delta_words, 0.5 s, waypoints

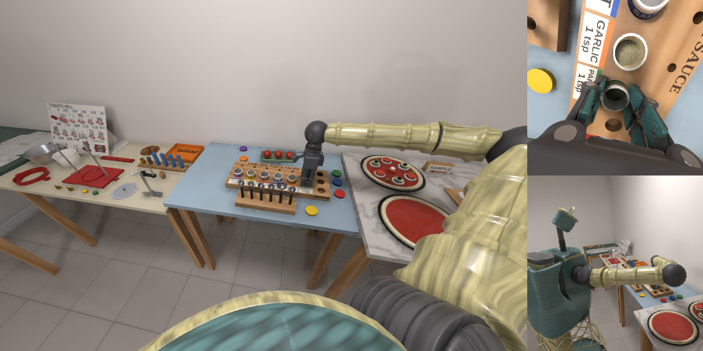R 193 538 586, 0 100 0, 18 0 98, 39. Base. Head -24 41. Camera 590, 0 66 75, 100 0 0

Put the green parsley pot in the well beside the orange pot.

R down 1 open 19 B500500500
